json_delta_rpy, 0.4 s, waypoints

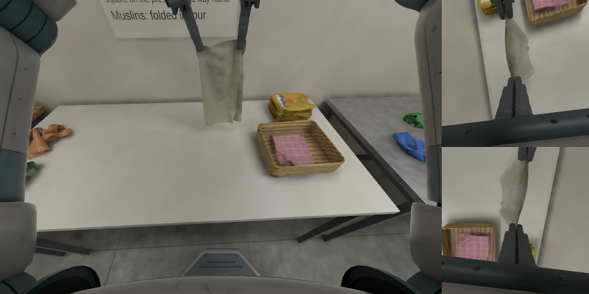R 743 -68 414, 20 4 -98, 98 1 20, 2. L 739 74 410, 21 -24 -95, -98 -5 -21, 2. Base. Head 0 49. Camera 135 1 575, 66 0 -75, 0 -100 0

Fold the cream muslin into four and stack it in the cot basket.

{"right": {"position": {"x": 28.8, "y": -0.1, "z": -36.5}, "rotation": {"roll": -0.1, "pitch": -3.0, "yaw": 0.0}, "grip": 0.04}, "left": {"position": {"x": 28.8, "y": 0.6, "z": -36.5}, "rotation": {"roll": 0.0, "pitch": -2.5, "yaw": 0.4}, "grip": 0.00}, "base": {"forward": 0.0, "left": 0.1, "turn_left": 0.0}, "head": {"pan": 0.0, "tilt": -0.2}}
